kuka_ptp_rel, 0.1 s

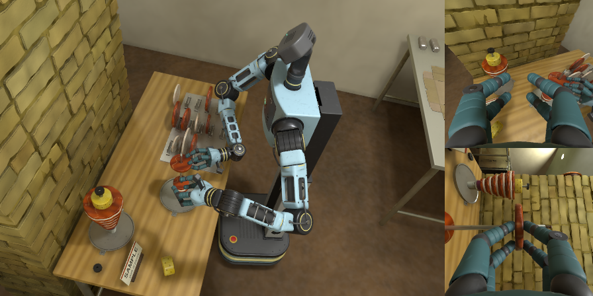R joints 49 1 -110 92 -47 -87 103, 430 144 265, 95 32 5, -5 1 100, 7, tips 19 -12 131, 19 12 131, -19 11 131, -19 -12 130. L joints -20 51 49 120 97 -73 60, 451 387 440, 72 -49 -48, -56 -83 0, 26, tips 19 21 131, 19 -21 131, -19 -21 131, -19 21 131. Torso joints 852. Base. Camera 421 1056 1531, -8 -61 -78, -99 0 10

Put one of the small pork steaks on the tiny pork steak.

R: PTP_REL {A1 -1.70, A2 -0.95, A3 -0.66, A4 -3.78, A5 0.11, A6 1.43, A7 2.17}
R: GRIP(0.0)
L: GRIP(25.6)
